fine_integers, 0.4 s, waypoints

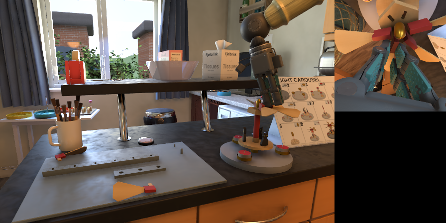R 535 -491 207, -29 -9 -95, 14 -99 5, 12. Base. Camera 293 206 311, 70 -68 -21, -69 -72 0
53490,-49059,20706,30293,1990,-4640,1230,0,0,0

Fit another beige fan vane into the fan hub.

53749,-47750,23384,30331,2974,-4598,5234,2,3,-1
